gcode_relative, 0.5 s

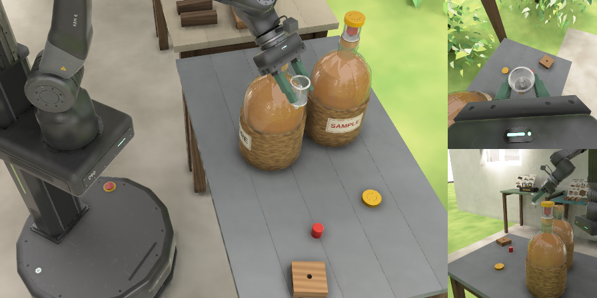R 604 203 361, 68 -22 -70, -31 -95 0, 43. Camera 861 -630 1171, -31 57 -76, 88 48 0

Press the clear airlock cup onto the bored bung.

G91 G1 X-67.4 Y74.0 Z53.9 A-0.3 B-0.3 C8.4 S32.8
